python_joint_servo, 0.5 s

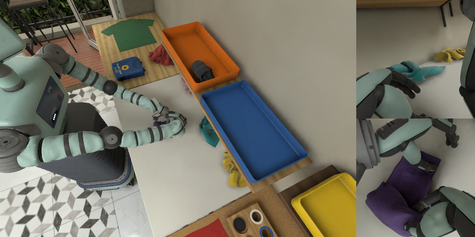R joints 79 5 -39 9 105 -106 47, 534 -43 818, -81 19 -56, 59 21 -78, 3, tips 14 33 104, 18 49 105, 3 48 104. L joints 42 7 -25 62 18 -28 56, 655 3 804, 33 -56 -76, -93 -9 -34, 44, tips 13 -11 105, 18 -67 106, 3 -68 106. Torso joints 244. Base. Camera 586 -464 1696, 6 50 -86, 100 -10 1
right.servo_j([1.384, 0.088, -0.685, 0.166, 1.831, -1.849, 0.818])
right.gripper.move(0.003)
right.move_thumb(0.014, 0.033, 0.104)
right.move_index(0.018, 0.049, 0.105)
right.move_middle(0.003, 0.048, 0.104)
left.servo_j([0.742, 0.126, -0.435, 1.083, 0.307, -0.480, 0.980])
left.gripper.move(0.044)
left.move_thumb(0.013, -0.011, 0.105)
left.move_index(0.018, -0.067, 0.106)
left.move_middle(0.003, -0.068, 0.106)
torso.move(0.244)
base.move(0.000, 0.000, 0.000)

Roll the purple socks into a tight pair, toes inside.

right.servo_j([1.291, 0.179, -0.769, 0.431, 1.936, -1.935, 1.008])
right.gripper.move(0.000)
right.move_thumb(0.015, 0.046, 0.099)
right.move_index(0.017, 0.040, 0.101)
right.move_middle(0.003, 0.045, 0.103)
left.servo_j([0.742, 0.124, -0.435, 1.078, 0.302, -0.474, 0.978])
left.gripper.move(0.045)
left.move_thumb(0.010, -0.009, 0.104)
